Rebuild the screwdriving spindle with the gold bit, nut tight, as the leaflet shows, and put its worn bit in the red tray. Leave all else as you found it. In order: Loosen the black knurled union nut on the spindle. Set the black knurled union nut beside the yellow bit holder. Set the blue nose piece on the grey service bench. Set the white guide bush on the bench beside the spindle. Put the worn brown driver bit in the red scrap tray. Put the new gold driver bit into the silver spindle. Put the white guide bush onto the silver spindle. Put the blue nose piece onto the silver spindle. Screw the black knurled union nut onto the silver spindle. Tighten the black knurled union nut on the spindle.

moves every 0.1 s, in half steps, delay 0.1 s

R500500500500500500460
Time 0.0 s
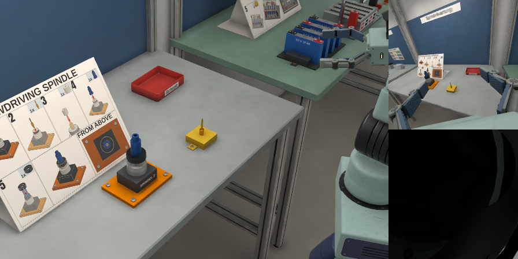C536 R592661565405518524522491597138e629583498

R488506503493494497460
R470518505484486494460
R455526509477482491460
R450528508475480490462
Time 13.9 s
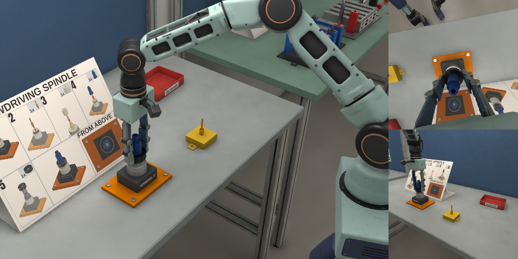C536 R470715520501600500464501407050e552617520

R496502501499390502500e507520529
R496502501499390502500
R496502501499392502500
R496502501498392500500e505524528
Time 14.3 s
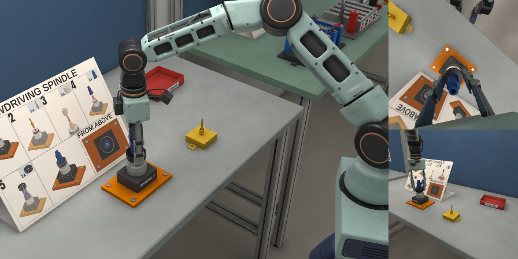C536 R470714520500600501545500411050e554621526

R496502499498392500500
R496502499498392500500
R498502499498392500500e504526524
R498502499498392500500
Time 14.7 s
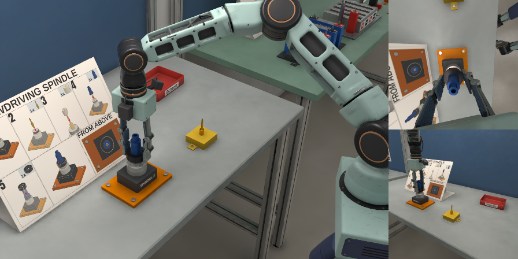C536 R470714520500600501597500474050e554626531

R498502499498392500500
R498502499498394500500e503524520
R500502498498394500500
R500502500498418500500
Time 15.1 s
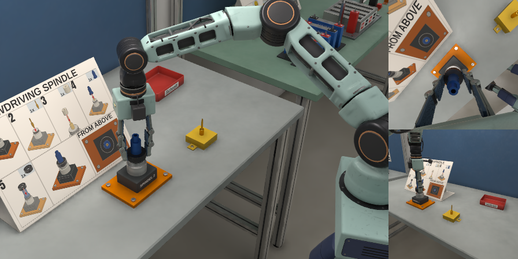C536 R470714521500600501585500552050e555630535

R500502500498460500500
hold
hold
R500502500498500500511
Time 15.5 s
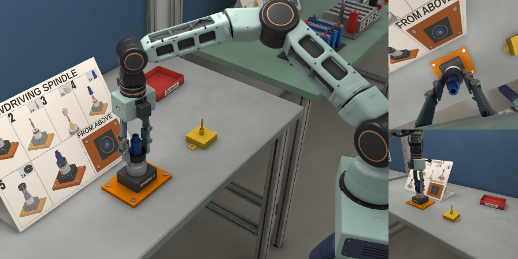C536 R470714521500600500575500567050e555631535

hold
hold
hold
R500500500500508500500
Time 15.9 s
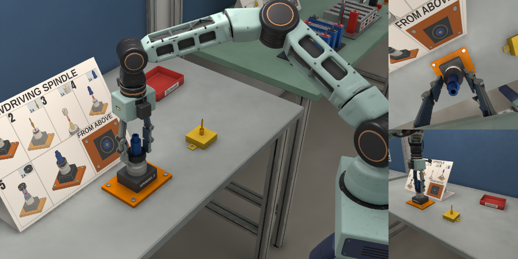C536 R470715521500600500575500567062e555631536

R500500500500546500500e499496496
R500500498500584500500
R500500498500602500500
R500498498500608500500e498478484
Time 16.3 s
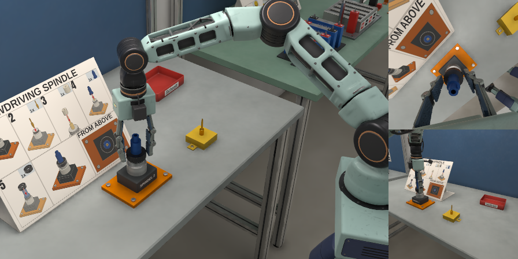C536 R470715520500600500598500519062e555628533

R500498500500610498500
R500500502500610498500
R500500500500608500500
R500500498500608500500e498480482
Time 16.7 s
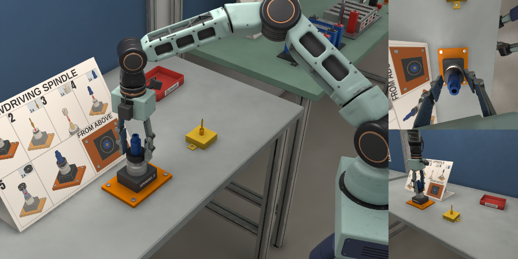C536 R470715520500600500580500440062e554623529

R500500500500610500500
R500500500500608498500
R500498500500606498500e495486479
R500498500500610500500
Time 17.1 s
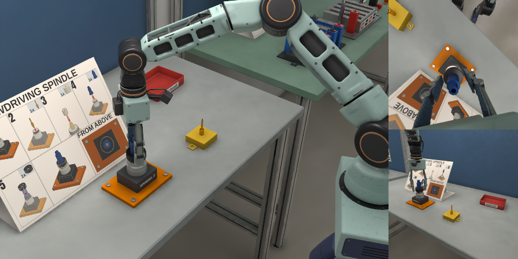C536 R470715520500600500508500400062e553619524

R500500500500608500500
R500500498500608500500
R500500500500606500500e495486479
R500500500500606500500
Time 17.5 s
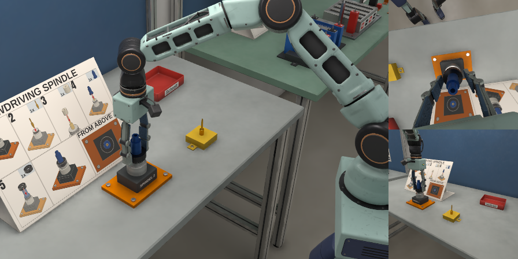C536 R470715520500600500432500427062e552615518

R502500500500608500500
R500500500500608500500
R500498500500606500500e494490477
R500500500500610500500
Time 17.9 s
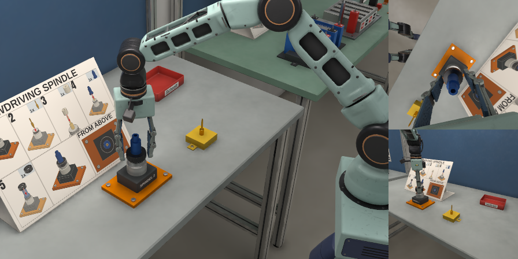C536 R470715520500600500400500500062e551612512

R500500500500610500500
R500500500500608500500
R500500500500604500500e492494477
R500500500500596500500
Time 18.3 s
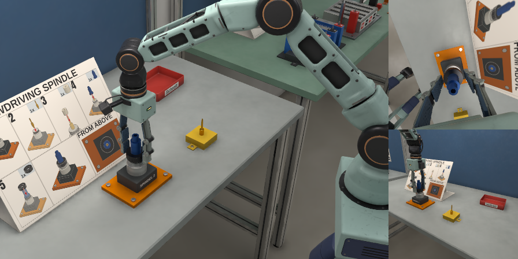C536 R470715520500600500433500575062e549611506

R500498500500560500500
hold
hold
hold
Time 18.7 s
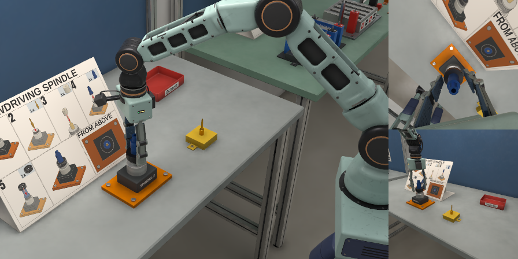C536 R470714520500600500455500590062e549610504

R500502500500500500460
R500502500500500500460
R500500500500500500460
R500500500500500500460
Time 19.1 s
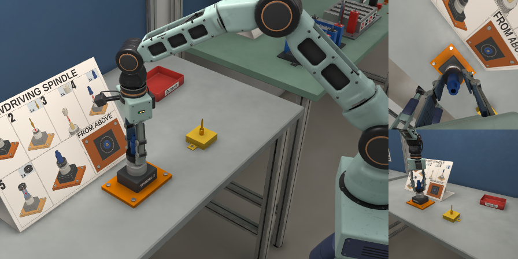C536 R470715520500600500455500590051e549610504

R500500500500500500490
R500500500500500500490
R500500500500476500490
R500500500500432500500
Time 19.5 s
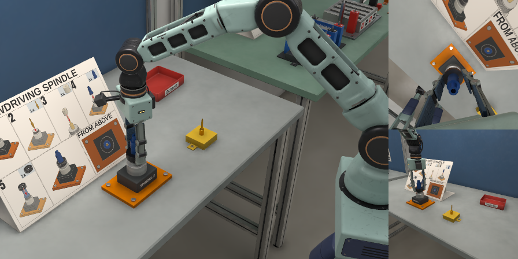C536 R470715520500600500449500586051e549610505

R500500500500402500500e506508527
R500500500500394500500
R500500500500392500500
R500500500500390500500e507512531
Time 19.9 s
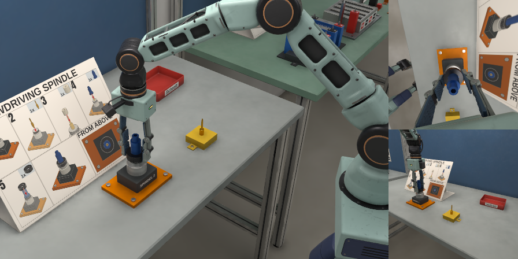C536 R470715520500600500403500525051e550612510

R498500500500390500500
R499500502498392500500
R499500502498392500500
R498500500500392500500e507514529
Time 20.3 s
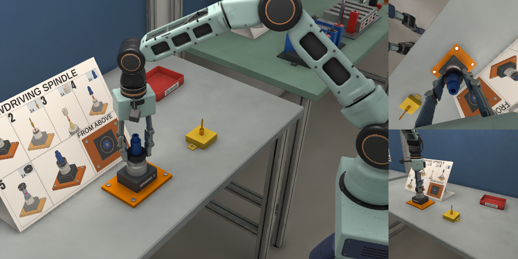C536 R470714520500600500416500445051e552614516

R498500500500392502500
R498500500500390500500
R498500500500390500500
R498500500500390500500e507520529
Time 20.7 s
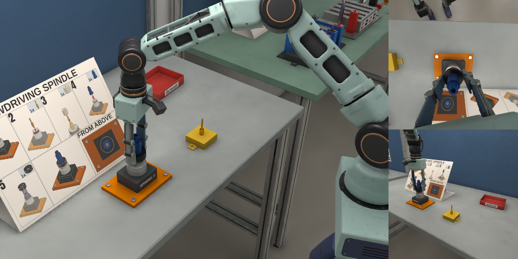C536 R470714520500600500484500401051e553618522

R498500500500392502500
R498500500499392502500
R498500500498392500500
R498500500500390500500e504526524
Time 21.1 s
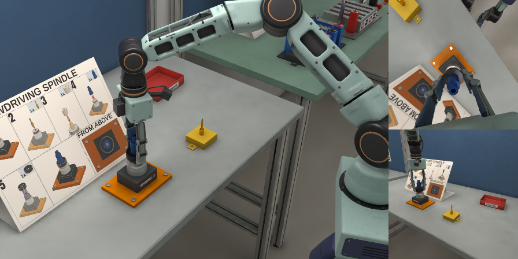C536 R470714520500600500563500422051e554622527

R498500500500392500500
R498500500498392500500
R498500500498392500500e503522522
R498500500500392500500
